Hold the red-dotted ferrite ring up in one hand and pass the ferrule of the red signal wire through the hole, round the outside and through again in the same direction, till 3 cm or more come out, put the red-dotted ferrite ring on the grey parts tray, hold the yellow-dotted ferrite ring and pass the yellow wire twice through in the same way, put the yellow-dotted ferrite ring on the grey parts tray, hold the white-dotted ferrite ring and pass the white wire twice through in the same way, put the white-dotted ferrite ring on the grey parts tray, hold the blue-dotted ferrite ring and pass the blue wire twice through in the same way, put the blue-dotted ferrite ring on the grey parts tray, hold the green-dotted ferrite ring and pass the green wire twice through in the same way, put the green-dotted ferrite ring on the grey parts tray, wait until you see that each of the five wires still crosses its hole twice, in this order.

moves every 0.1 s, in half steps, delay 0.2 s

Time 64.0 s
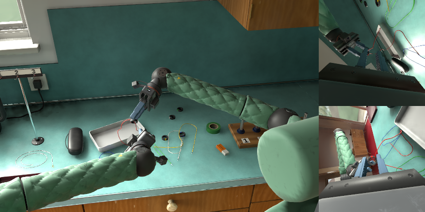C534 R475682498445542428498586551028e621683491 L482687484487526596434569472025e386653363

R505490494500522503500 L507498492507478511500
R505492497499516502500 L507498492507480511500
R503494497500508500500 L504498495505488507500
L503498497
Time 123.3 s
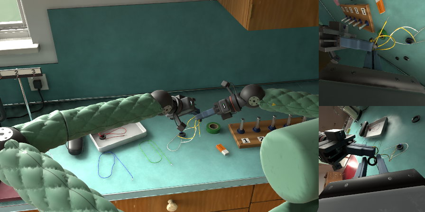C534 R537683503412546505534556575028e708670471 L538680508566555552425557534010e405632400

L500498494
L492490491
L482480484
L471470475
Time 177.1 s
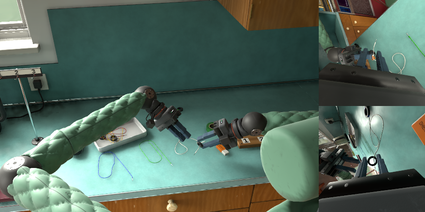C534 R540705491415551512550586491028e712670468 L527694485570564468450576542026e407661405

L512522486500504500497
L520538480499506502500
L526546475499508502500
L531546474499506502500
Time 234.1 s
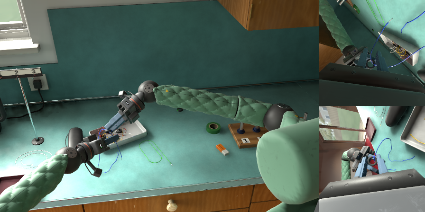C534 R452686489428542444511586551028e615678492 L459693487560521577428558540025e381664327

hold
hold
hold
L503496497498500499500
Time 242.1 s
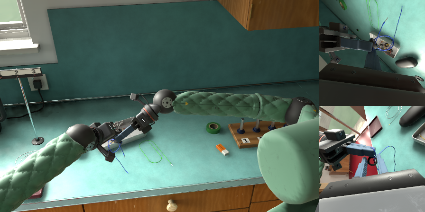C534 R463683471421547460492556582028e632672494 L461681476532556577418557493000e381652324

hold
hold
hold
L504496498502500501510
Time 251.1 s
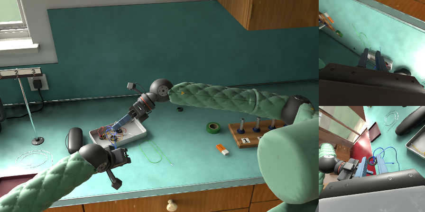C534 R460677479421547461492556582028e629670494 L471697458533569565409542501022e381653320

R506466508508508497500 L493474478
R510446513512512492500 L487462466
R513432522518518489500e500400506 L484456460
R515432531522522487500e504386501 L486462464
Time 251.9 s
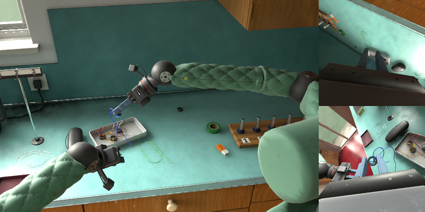C534 R463661486422560482511542590028e632643494 L467688450532569565409542500022e382652308

R531502569524524484500 L508510525467488511494e497476602
R529506567524524484500 L509508523467488511500
R529504564523524485500 L506506524467488511500
R529504564523524485500 L506508524467488511500
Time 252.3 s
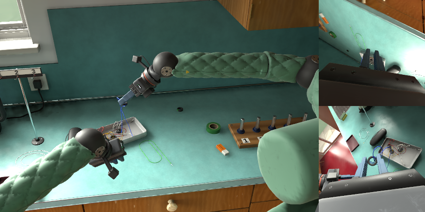C534 R468661500428569504530525592028e634628492 L467690454524582552408536486013e381649323

R529504564523522485500 L508508528467486511500
R524504552518518489500e482472493 L509508529467486511500
R517502536512514492500 L509508529467488511500
R510498516 L509506526467488511500
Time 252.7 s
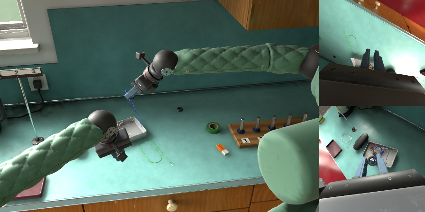C534 R473662513438574527546507588028e634619490 L468692459514593533407524471013e382644343

L507506522470488511500
L509504521470488511500
L507502516477492509500
L505498510485496505500
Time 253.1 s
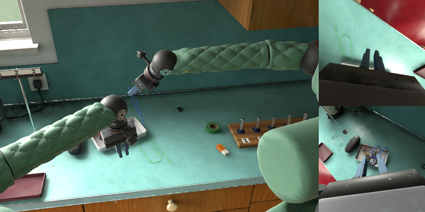C534 R475663519442574534552500586028e633615489 L469695465504599511409509459013e386640362

L502496501496498502500
hold
hold
hold
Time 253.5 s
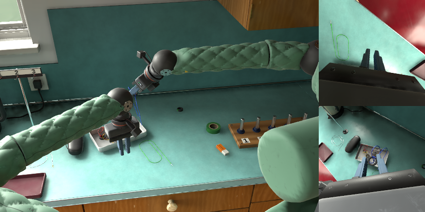C534 R475663518442574534552501586028e633615489 L470695468500600499411500455013e389638370

hold
hold
hold
R503496497
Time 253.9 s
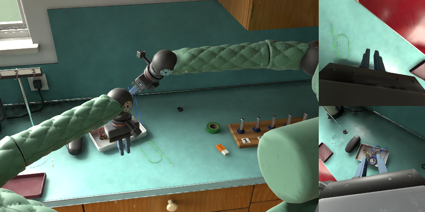C534 R475663518442574534552501586028e633615489 L470695468500600500411500455013e389638371

hold
hold
hold
hold
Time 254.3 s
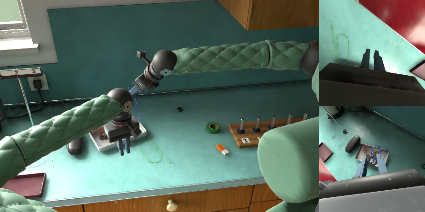C534 R475663518442574534552501586028e633615489 L470695468500600500411500455013e389638370

hold
hold
hold
hold
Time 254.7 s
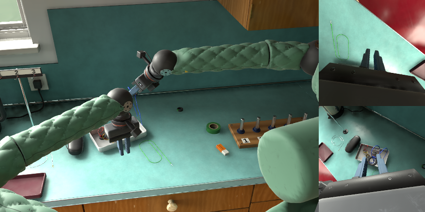C534 R475663518442574534552501586028e633615489 L470695468500600500411500455013e389638370

hold
hold
hold
hold
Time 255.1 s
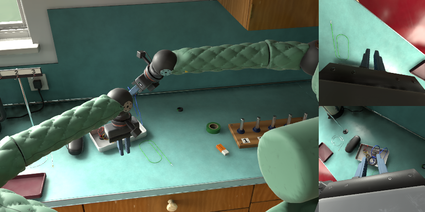C534 R475663518442574534552501586028e633615489 L470695468500600500411500455013e389638370

R495506506
R484518515
R471534528501500498500
R463544537
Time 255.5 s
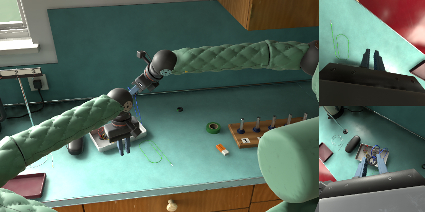C534 R475663519442574534552501586028e633615489 L470695468500600500411500455013e389638370

R466560531
R476572522502500501500e458550509
R488578508
R497578497
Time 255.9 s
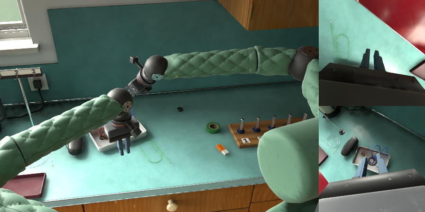C534 R467673525443575534551500586028e625622491 L470695468500600500411500455013e389638370

R501580490
R502578491
R501572493e479550506
R501566493e480544504
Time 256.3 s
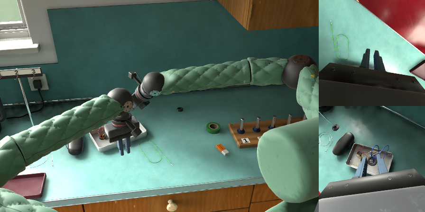C534 R465690526443574535551500586028e622630492 L470695468500600500411500455013e389638370

R501558493e479540503
R501550493e482540503
R500540497e480534502
R500538497
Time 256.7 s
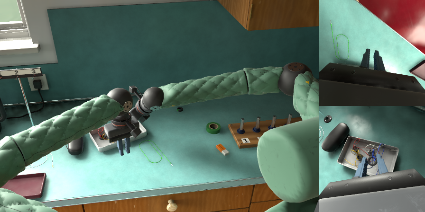C534 R465705525443574535551500586028e620637493 L470695468500600500411500455013e389638370

R500534500
R500528500
R500520500
R501512498500500500511
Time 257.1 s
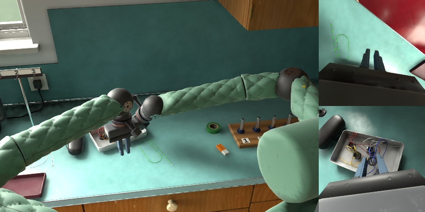C534 R464713525443574535551500586028e619642494 L470695468500600500411500455013e389638370

R501504498
hold
hold
hold
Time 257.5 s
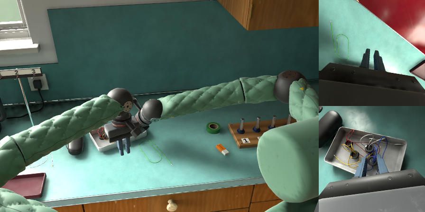C534 R464717525443574535551500586028e618645494 L470695468500600500411500455013e389638370

hold
hold
hold
R505494497
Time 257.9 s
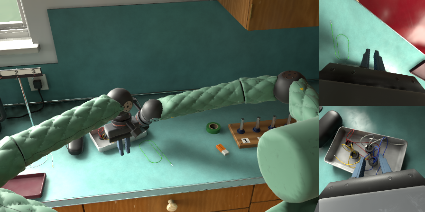C534 R464717525443574535551500586039e618645494 L470695468500600500411500455013e389638370

R512484492
R520472489
R526460485
R530452481e518480500 L506498500
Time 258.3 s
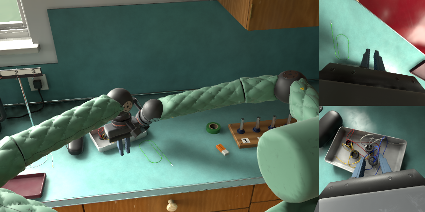C534 R464716525443574535551500586039e619644494 L470695468500600500411500455013e389638370

R528442482e520472498 L515500505
R527438487500498500503e518468497 L525504514
R538446501 L542510525e523500556
R554456520500500500505 L558514537e528496569
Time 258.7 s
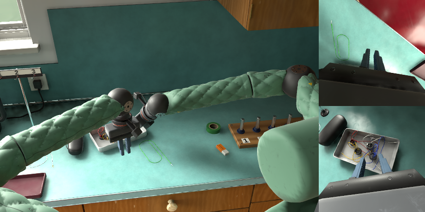C534 R470707522443574535551499586039e625638494 L471695468500600500411500455013e390638371

R573480541 L574516545
R590494558 L585518552
R594502565e569514499 L586520553
R592500565 L583520550
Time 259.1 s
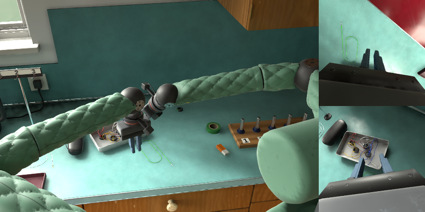C534 R480699525443574535551499586044e636633493 L481699475500600500411500455013e395637384

R593500567500502500500 L576518544
R594504565e566522494 L567514539e547506572
R593502564e559518493 L550510527
R594500565e557520491 L536506520
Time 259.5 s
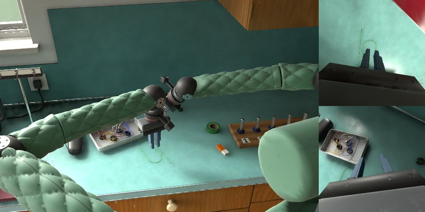C534 R499700539443574535551500586044e652635492 L498703486500600500411500455013e405638401

R596502566e555528492 L519502508
R595502568e550526490
R587504561
R576502552 L500498497
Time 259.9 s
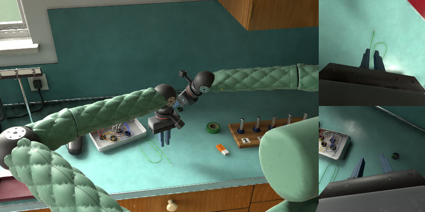C534 R518701553443574535552500586044e667637489 L506705490500600500411500455013e410638408

R558502539
R539500528
R520498514
hold
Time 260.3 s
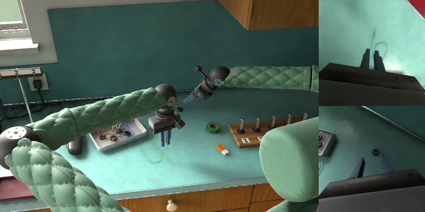C534 R534702564443574535552500586044e677640487 L506705491500600500411500455013e410638408

hold
hold
hold
hold
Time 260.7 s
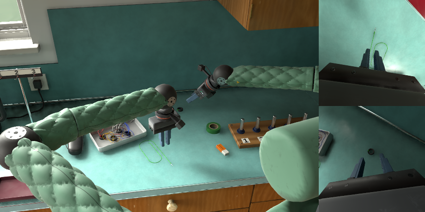C534 R536702567443574535552500586044e678641486 L506705491500600500411500455013e410638408

R497496495 L498498499
R495496496
hold
hold
hold
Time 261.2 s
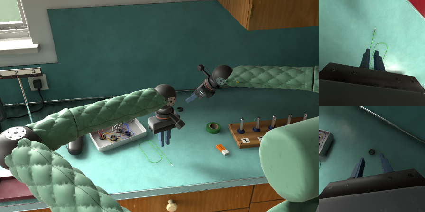C534 R536702566443574535552500586044e678641486 L506705491500600500411500455013e410638408

R494506500
R485518505
R474532509
R468538512e447526518
R468538512
